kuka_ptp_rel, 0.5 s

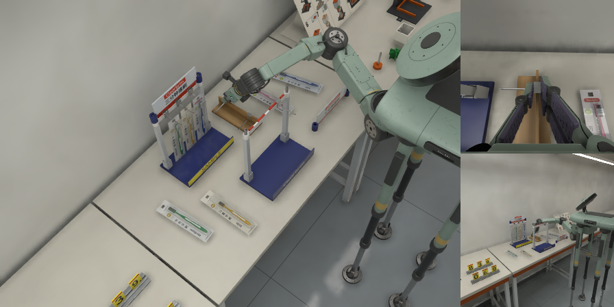R joints 29 105 -83 105 -108 87 77, 800 196 76, 57 -3 -82, -1 -100 3, 12. Torso joints 582. Base. Camera -109 1137 1611, 39 -40 -83, -77 -63 -6

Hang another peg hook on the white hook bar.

PTP_REL {A1 4.54, A2 3.26, A3 12.15, A4 2.81, A5 9.00, A6 -1.09, A7 -14.61}
GRIP(0.1)
